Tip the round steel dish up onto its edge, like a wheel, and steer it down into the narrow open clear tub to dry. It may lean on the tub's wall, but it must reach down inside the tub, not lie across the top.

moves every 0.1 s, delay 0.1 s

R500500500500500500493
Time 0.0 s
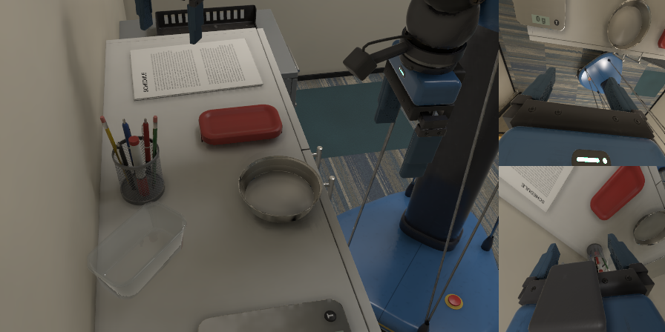C543 R462618461497600499590502457094e538583480 L546610374496600501487498599094e616577407

R505502498500496501500
R512505494500491503482
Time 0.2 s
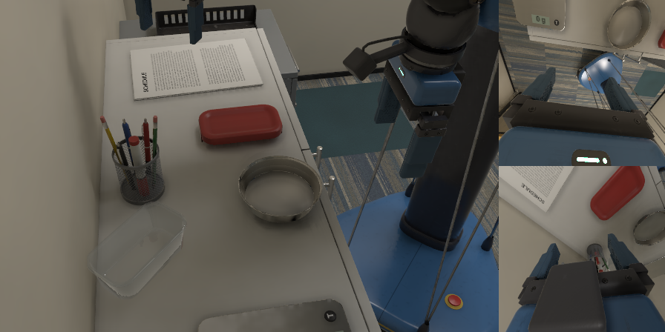C543 R464619460496600499592503461085e539583480 L546610374496600501487498599094e616577407

R521509489501486506500
R529512485501481510489
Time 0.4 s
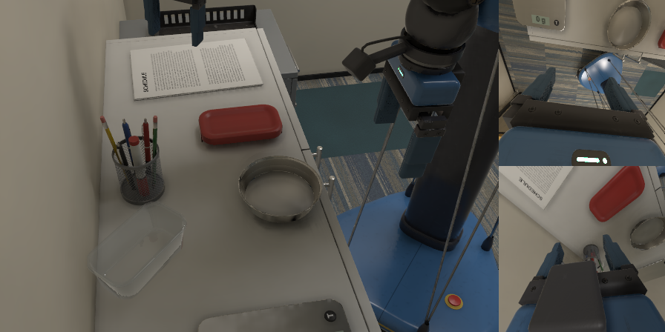C543 R467620458493600499595507469076e545585481 L546610374496600501487498599094e616577407

R537514481502477514500
R543514478503476517489
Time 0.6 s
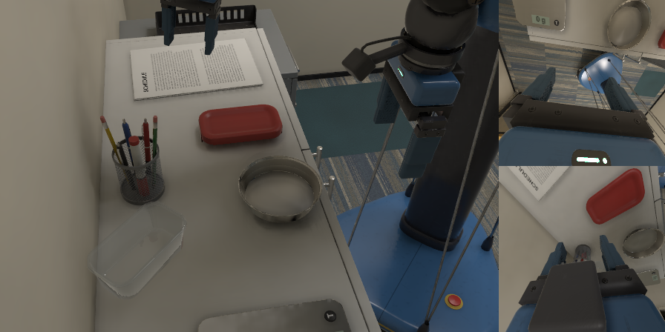C543 R475624454482598498597517486066e557587484 L546610374496600501487498599094e616577407

R546515477505476517500
R547515477506476517490
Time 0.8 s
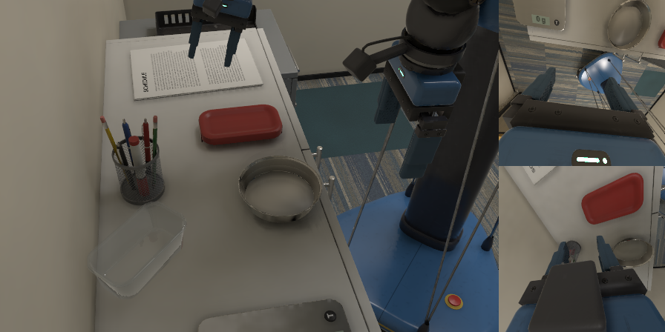C543 R485627449470595498595530505055e570587490 L546610374496600501487498599094e616577407

R546515477507477517500
R544515478508479516500
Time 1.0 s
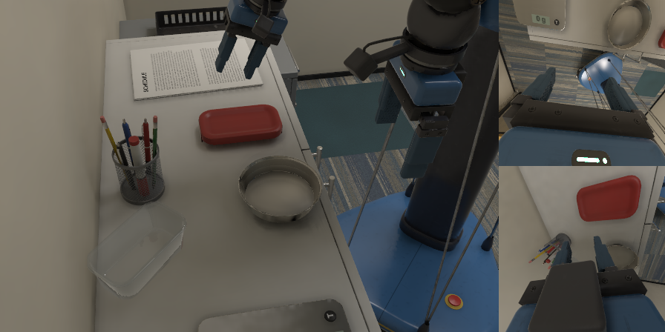C543 R496630444458591497588542523045e579585500 L547610374496600501487498599094e616577407

R542515479509480515493
R539515480510480515500
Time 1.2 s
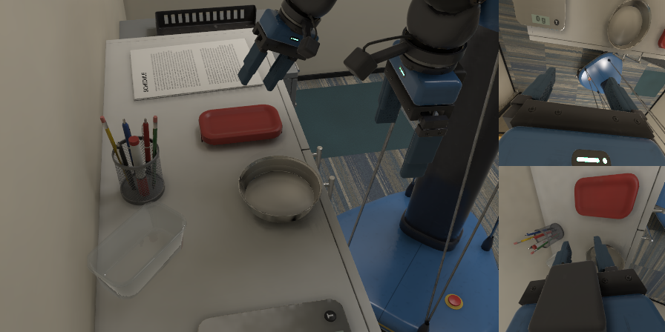C543 R507634438445584496574551544038e579583509 L546610374496600501487498599094e616577407

R537515480511481516500
R535515480513482516500
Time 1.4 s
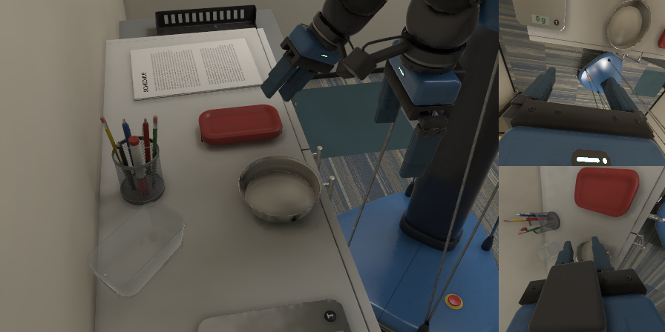C543 R513636435438578494564554555038e574583514 L546610374496600501487498599094e616577407

R533516480516481516500
R528519482518480512500
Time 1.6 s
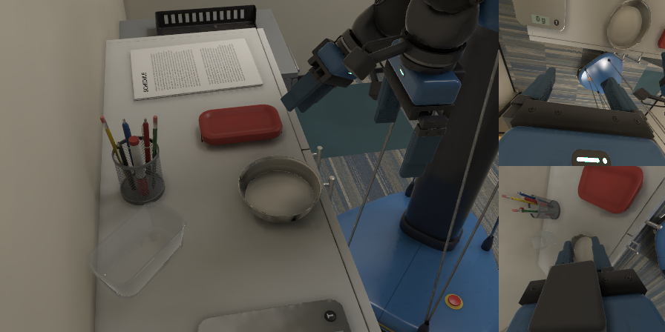C543 R521640431430571494548554570038e567583513 L546610374496600501487498599094e616577407

R523520484519481508500
R513519489519483504500
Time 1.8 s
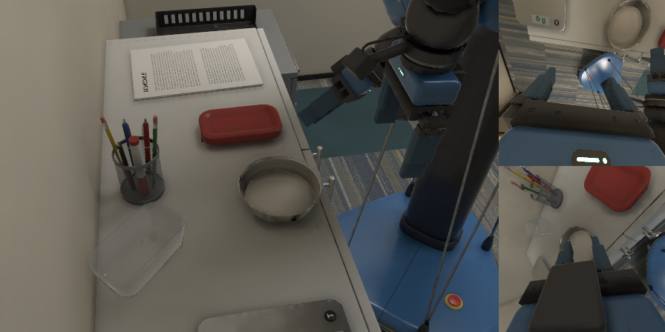C543 R526644427426567493532545583038e563585508 L546610374496600501487498599094e616577407

R504516493517485502500
R498512497513489501500
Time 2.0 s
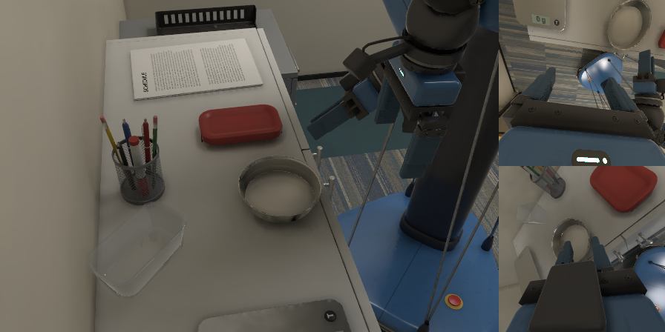C543 R527648425425566493521534592038e563585506 L546610374496600501487498599094e616577407

R496509500509492500500
R497504500
